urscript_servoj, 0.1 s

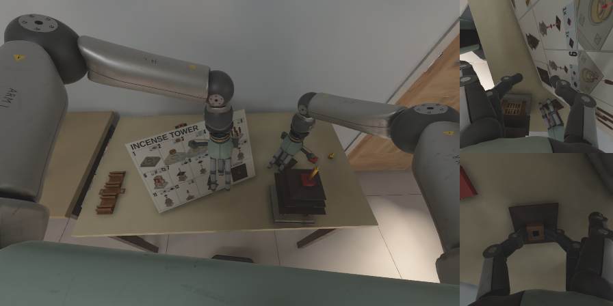R joints 80 22 -113 62 -62 5 -5, 611 -203 31, -1 1 -100, -74 67 2, 22, tips 0 -22 145, 23 88 140, 0 18 146, -23 87 141. L joints 99 20 -112 106 -69 3 0, 474 67 174, 0 0 -100, 100 8 0, 46, tips 0 33 145, 23 -101 131, 0 -31 147, -23 -100 131. Torso joints 806. Base. Camera 128 6 741, 57 5 -82, 9 -100 0
servoj([1.3998, 0.3860, -1.9682, 1.0812, -1.0864, 0.0804, -0.0954]) # right
rq_move(210) # right
set_thumb([0.000, -0.022, 0.145]) # right
set_index([0.023, 0.088, 0.140]) # right
set_middle([0.000, 0.018, 0.146]) # right
set_ring([-0.023, 0.087, 0.141]) # right
servoj([1.7336, 0.3413, -1.9589, 1.8445, -1.2111, 0.0565, -0.0041]) # left
rq_move(162) # left
set_thumb([0.000, 0.033, 0.145]) # left
set_index([0.023, -0.101, 0.131]) # left
set_middle([0.000, -0.031, 0.147]) # left
set_ring([-0.023, -0.100, 0.131]) # left
set_torso([0.806])
set_base([0.000, 0.000, 0.0000])

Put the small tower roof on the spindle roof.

servoj([1.4218, 0.4016, -1.9580, 1.1146, -1.1078, 0.0763, -0.0841]) # right
rq_move(240) # right
set_thumb([0.000, -0.008, 0.140]) # right
set_index([0.023, 0.083, 0.143]) # right
set_middle([0.000, -0.003, 0.137]) # right
set_ring([-0.023, 0.081, 0.144]) # right
servoj([1.7338, 0.3413, -1.9587, 1.8456, -1.2113, 0.0560, -0.0032]) # left
rq_move(161) # left
set_index([0.023, -0.103, 0.128]) # left
set_middle([0.000, -0.032, 0.147]) # left
set_ring([-0.023, -0.103, 0.128]) # left
